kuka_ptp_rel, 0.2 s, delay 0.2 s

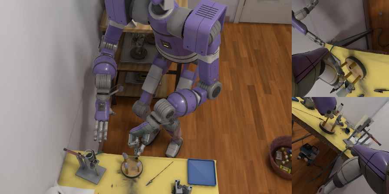R joints 28 25 -27 117 15 -58 6, 437 -91 675, 12 3 -99, 87 49 11, 96, tips 46 -30 111, 26 142 99, 5 153 102, -18 145 97. L joints 25 13 -15 119 14 -54 -96, 510 132 738, 85 30 -43, -12 91 39, 0, tips 15 -38 124, 18 -49 125, 6 -44 68, -10 -41 60. Torso joints 354. Base. Camera 1009 491 1827, -55 -34 -76, -53 85 0

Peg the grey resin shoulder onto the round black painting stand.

R: PTP_REL {A1 2.18, A2 -0.58, A3 -1.46, A4 -1.55, A5 1.75, A6 -6.55, A7 -0.34}
